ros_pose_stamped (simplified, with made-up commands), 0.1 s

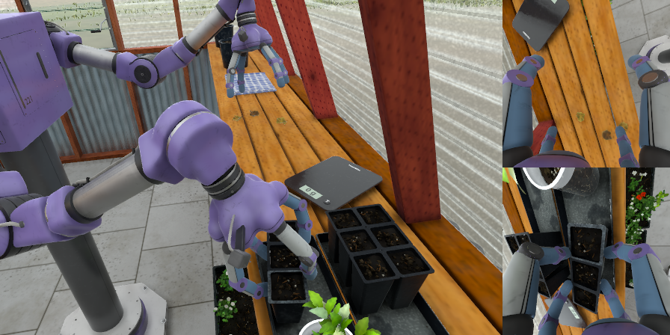R 737 -570 1063, 46 -3 -89, -56 76 -33, 81, tips 0 -52 178, 54 2 179, 2 49 177, -53 0 178. L 758 53 1176, 14 -26 -95, -86 -52 1, 195, tips 0 110 179, 110 0 179, 0 -110 179, -110 0 179. Camera 669 -940 1484, 4 85 -53, 100 -8 -4
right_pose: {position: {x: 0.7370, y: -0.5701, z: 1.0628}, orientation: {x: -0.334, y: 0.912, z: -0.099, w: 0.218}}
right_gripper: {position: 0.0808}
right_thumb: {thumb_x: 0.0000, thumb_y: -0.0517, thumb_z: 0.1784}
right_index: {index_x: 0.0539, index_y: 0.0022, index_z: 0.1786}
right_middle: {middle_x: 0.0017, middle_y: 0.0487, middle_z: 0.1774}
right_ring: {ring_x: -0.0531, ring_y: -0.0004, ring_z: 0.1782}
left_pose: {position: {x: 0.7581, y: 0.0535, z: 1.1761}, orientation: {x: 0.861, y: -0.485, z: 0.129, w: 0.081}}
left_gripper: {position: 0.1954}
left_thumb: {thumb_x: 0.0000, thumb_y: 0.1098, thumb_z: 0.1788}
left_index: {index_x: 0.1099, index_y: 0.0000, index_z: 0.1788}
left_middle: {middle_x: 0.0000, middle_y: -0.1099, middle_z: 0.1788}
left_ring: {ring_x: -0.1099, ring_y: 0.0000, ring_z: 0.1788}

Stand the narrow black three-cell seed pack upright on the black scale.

right_pose: {position: {x: 0.7398, y: -0.5481, z: 1.0881}, orientation: {x: -0.333, y: 0.912, z: -0.099, w: 0.219}}
right_gripper: {position: 0.0657}
right_thumb: {thumb_x: 0.0000, thumb_y: -0.0424, thumb_z: 0.1759}
right_index: {index_x: 0.0379, index_y: -0.0047, index_z: 0.1736}
right_middle: {middle_x: -0.0023, middle_y: 0.0417, middle_z: 0.1754}
right_ring: {ring_x: -0.0392, ring_y: -0.0002, ring_z: 0.1747}
left_pose: {position: {x: 0.7580, y: 0.0536, z: 1.1762}, orientation: {x: 0.861, y: -0.485, z: 0.129, w: 0.081}}
